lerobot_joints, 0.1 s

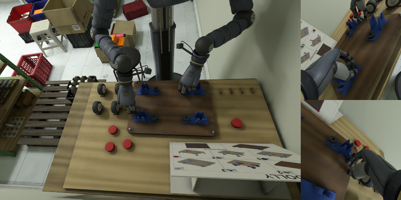R joints -12 30 -6 117 5 -70 40, 427 -313 895, 0 0 -100, 95 -32 0, 12, tips 14 33 124, 24 61 125, 6 60 125, -10 40 66, -21 39 60. L joints 25 19 -62 106 21 -66 17, 411 -42 904, 0 1 -100, -66 76 0, 19, tips 20 -30 124, 24 -64 125, 5 -64 124, -9 -40 60, -21 -39 54. Torso joints 841. Camera 801 -254 1548, -51 4 -86, 25 96 -11
{"right_j1.pos": -12.0, "right_j2.pos": 29.6, "right_j3.pos": -6.5, "right_j4.pos": 117.5, "right_j5.pos": 4.9, "right_j6.pos": -69.9, "right_j7.pos": 39.8, "right_grip.pos": 12, "right_thumb_x.pos": 14.3, "right_thumb_y.pos": 33.4, "right_thumb_z.pos": 124.4, "right_index_x.pos": 23.8, "right_index_y.pos": 60.5, "right_index_z.pos": 125.1, "right_middle_x.pos": 6.4, "right_middle_y.pos": 60.1, "right_middle_z.pos": 125.1, "right_ring_x.pos": -10.1, "right_ring_y.pos": 40.0, "right_ring_z.pos": 66.3, "right_little_x.pos": -21.2, "right_little_y.pos": 39.2, "right_little_z.pos": 59.7, "left_j1.pos": 25.3, "left_j2.pos": 19.1, "left_j3.pos": -61.6, "left_j4.pos": 106.3, "left_j5.pos": 21.0, "left_j6.pos": -65.6, "left_j7.pos": 17.0, "left_grip.pos": 20, "left_thumb_x.pos": 20.5, "left_thumb_y.pos": -29.8, "left_thumb_z.pos": 123.7, "left_index_x.pos": 23.8, "left_index_y.pos": -64.3, "left_index_z.pos": 124.7, "left_middle_x.pos": 5.3, "left_middle_y.pos": -64.0, "left_middle_z.pos": 124.3, "left_ring_x.pos": -9.5, "left_ring_y.pos": -40.1, "left_ring_z.pos": 59.6, "left_little_x.pos": -21.0, "left_little_y.pos": -39.4, "left_little_z.pos": 54.0, "t1.pos": 841.2}

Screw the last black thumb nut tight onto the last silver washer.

{"right_j1.pos": -12.3, "right_j2.pos": 29.2, "right_j3.pos": -6.9, "right_j4.pos": 116.0, "right_j5.pos": 4.1, "right_j6.pos": -68.4, "right_j7.pos": 40.0, "right_grip.pos": 14, "right_thumb_x.pos": 17.1, "right_thumb_y.pos": 32.0, "right_thumb_z.pos": 125.1, "right_index_x.pos": 23.8, "right_index_y.pos": 60.4, "right_index_z.pos": 125.1, "right_middle_x.pos": 6.3, "right_middle_y.pos": 60.2, "right_middle_z.pos": 125.5, "right_ring_x.pos": -9.7, "right_ring_y.pos": 40.0, "right_ring_z.pos": 66.2, "right_little_x.pos": -20.5, "right_little_y.pos": 39.3, "right_little_z.pos": 59.3, "left_j1.pos": 32.2, "left_j2.pos": 22.1, "left_j3.pos": -65.5, "left_j4.pos": 103.0, "left_j5.pos": 37.4, "left_j6.pos": -59.3, "left_j7.pos": 1.3, "left_grip.pos": 2, "left_thumb_x.pos": 17.5, "left_thumb_y.pos": -63.9, "left_thumb_z.pos": 108.2, "left_index_x.pos": 20.8, "left_index_y.pos": -47.5, "left_index_z.pos": 118.6, "left_middle_x.pos": 5.3, "left_middle_y.pos": -48.0, "left_middle_z.pos": 117.3, "left_ring_x.pos": -9.5, "left_ring_y.pos": -40.2, "left_ring_z.pos": 58.3, "left_little_x.pos": -20.8, "left_little_y.pos": -39.9, "left_little_z.pos": 52.7, "t1.pos": 839.8}
